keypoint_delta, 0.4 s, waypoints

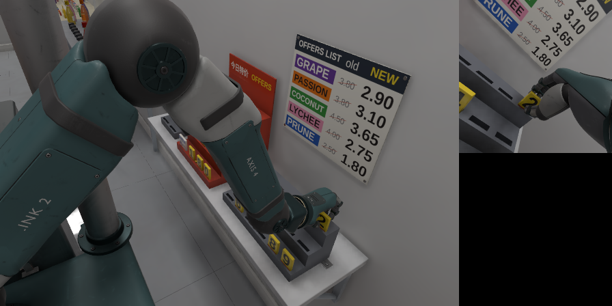R 233 537 474, 36 91 22, 78 -42 47, 21, tips 15 29 124, 24 64 126, 6 65 125. Base. Camera 688, 1 60 80, 100 -2 0

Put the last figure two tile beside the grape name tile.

R500500500510496506492505495t500505500i500493500m500495500 B500500500
